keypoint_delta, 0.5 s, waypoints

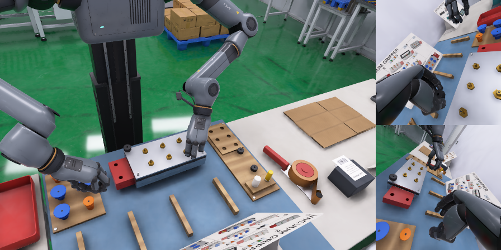R -217 637 407, 0 100 0, 99 0 12, 39, tips 17 19 123, 26 74 125, 6 75 124, -13 40 67. L 74 677 595, 0 100 0, 14 0 99, 18, tips 17 -28 123, 25 -63 124, 6 -63 125, -13 -42 57. Base. Camera 821, 6 68 73, 100 -9 0

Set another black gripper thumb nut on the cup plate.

R500500500495501499504500500t500500500i500500500m500500500r500500500 L366501448499499486503499515t501482494i499508498m500511495r500501500 B500500500
